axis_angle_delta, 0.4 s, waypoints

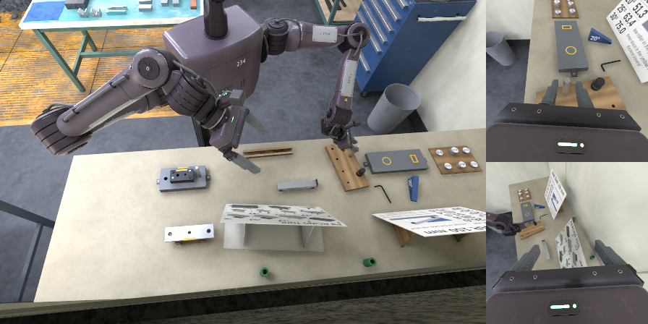R 451 -126 1414, 57 49 -65, 69 -72 6, 110. L 487 443 968, 49 60 -63, 77 -63 0, 34. Base. Camera 682 -342 1922, -38 28 -88, 57 82 2

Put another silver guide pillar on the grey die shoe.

right position: 0.0 0.0 0.0
left position: 1.3 1.5 -3.2; rotation: -0.36 0.75 -0.55 0.1
base: 0.0 0.0 0.0
